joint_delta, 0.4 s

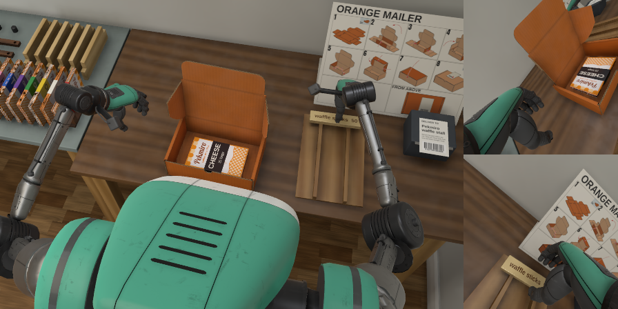R joints 65 23 -43 58 35 -63 21, 713 -209 842, -1 0 -100, 100 2 -1, 54, tips 15 12 124, 21 82 125, 4 81 125, -12 82 121, -28 84 109. L joints 24 52 -3 106 66 -73 -13, 528 321 907, 6 -2 -100, -87 49 -6, 49, tips 15 -15 125, 21 -79 125, 4 -79 125, -13 -79 122, -27 -81 109. Torso joints 230. Base. Camera -117 -74 1890, 51 11 -85, 20 -98 -1

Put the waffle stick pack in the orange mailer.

R478476494445485560493501t500500500i500500500m500500500r500500500l500500500 L500500500500500500500501t500500500i500500500m500500500r500500500l500500500 B500500500
